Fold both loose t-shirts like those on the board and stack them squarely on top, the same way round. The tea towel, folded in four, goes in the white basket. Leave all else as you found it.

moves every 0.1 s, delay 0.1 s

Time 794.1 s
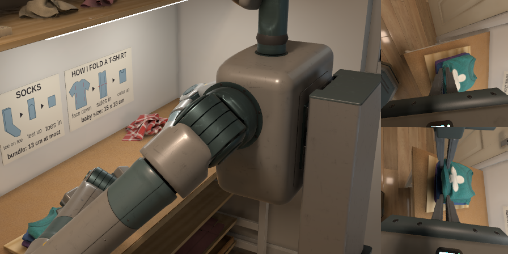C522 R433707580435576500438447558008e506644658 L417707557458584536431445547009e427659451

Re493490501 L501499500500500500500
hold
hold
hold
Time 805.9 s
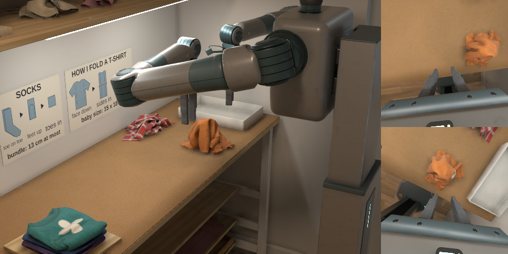C522 R537679756500600500517500598042e603607809 L497680707500600500550500587041e455623634

B516526500
B520533500
B517529500
B509516500
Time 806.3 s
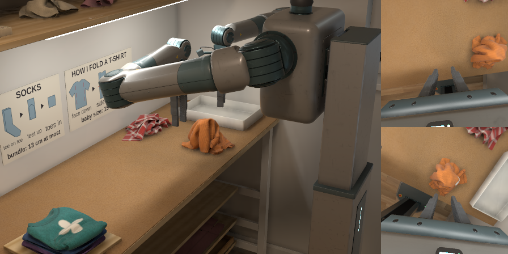C522 R524679749500600500517500598042e590607802 L483680700500600500550500587041e443623627

hold
hold
hold
hold
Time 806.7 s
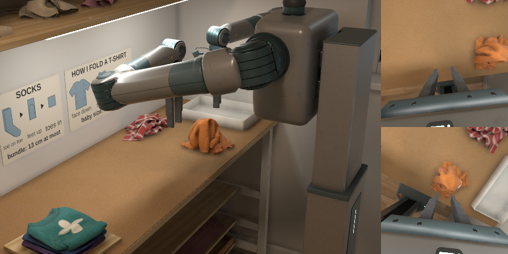C522 R526679750499600500517500598042e591607802 L486679701499600500550500586041e443623627

hold
hold
hold
hold
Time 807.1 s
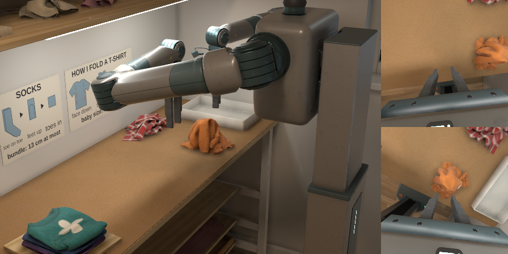C522 R523679749500600500517500599042e590607802 L483680700500600500550500587041e442623627

hold
hold
hold
hold
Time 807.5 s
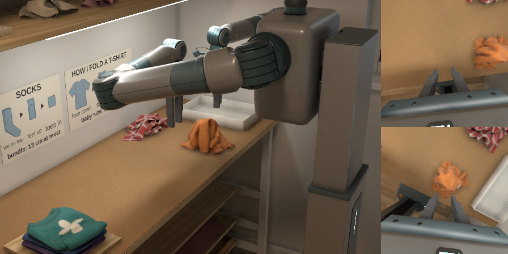C522 R524679749500600500517500598042e591607802 L484679700500600500550500586041e443623627

R503499504500504500500 L501499506501504500500
R507499510499507501500 L502499514502508499500
R510499516498511501500 L503499523502513499500
R510500518498514502500 L503500527502515498500
